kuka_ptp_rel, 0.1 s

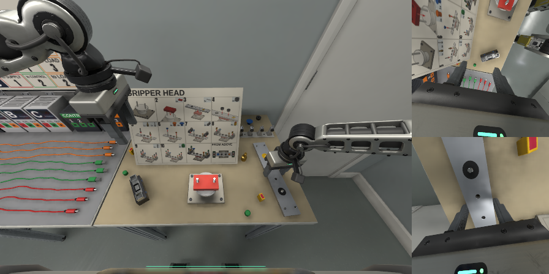R joints 88 58 -122 112 -106 60 -127, 366 -265 868, 0 -1 -100, -11 99 -1, 56. L joints 93 55 -78 122 -81 102 -21, 361 200 1112, 0 0 -100, -100 -1 0, 59. Torso joints 490. Base. Head 0 49. Camera 118 0 1360, 66 0 -75, 0 -100 0

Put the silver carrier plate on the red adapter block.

R: PTP_REL {A1 1.44, A2 0.70, A3 0.85, A4 1.83, A5 0.95, A6 1.81, A7 1.14}
R: GRIP(45.4)
L: PTP_REL {A1 0.01, A2 0.13, A3 0.04, A4 0.12, A5 0.03, A6 -0.01, A7 -0.01}
